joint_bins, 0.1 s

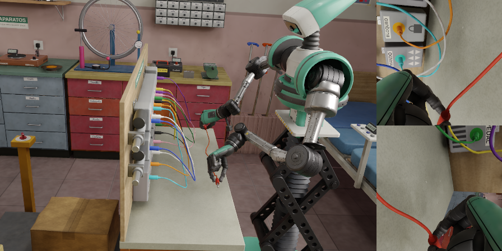R joints 33 67 -79 123 -6 -86 58, 358 -341 884, 3 -67 -74, 100 5 0, 1, tips 15 35 124, 17 59 125, 7 44 67, -10 40 59, -21 40 53. L joints 16 34 -62 115 -25 -103 40, 358 195 881, 1 70 -71, -100 3 2, 3, tips 15 -33 124, 16 -58 126, 6 -44 65, -9 -40 58, -21 -41 53. Torso joints 375. Base. Camera 561 1454 1590, -6 -93 -36, -100 4 6

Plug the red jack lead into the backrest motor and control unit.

129 121 128 134 126 121 122 0 128 128 128 128 128 128 128 128 128 128 128 128 128 128 128 130 134 130 138 134 129 117 0 128 128 128 128 128 128 128 128 128 128 128 128 128 128 128 128 128 128 128
